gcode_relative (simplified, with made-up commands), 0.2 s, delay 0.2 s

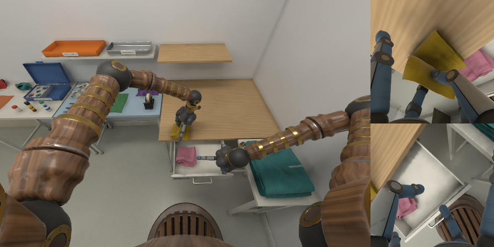R 450 -224 863, 37 -1 -93, -93 5 -37, 57, tips 0 -38 179, 146 0 157, 0 38 179, -144 0 159. L 703 23 869, 2 27 -96, -9 -96 -27, 2, tips 0 7 178, 123 0 175, -1 -15 183, -115 0 177. Base. Head 0 52. Camera 113 -2 1657, 61 0 -79, 0 -100 0

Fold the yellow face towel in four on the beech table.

T1 G91 G1 X0.0 Y0.0 Z0.0 A0.0 B0.0 C0.0 S57.0
T2 G91 G1 X-0.6 Y-6.1 Z-10.4 A0.5 B-0.2 C0.0 S0.0
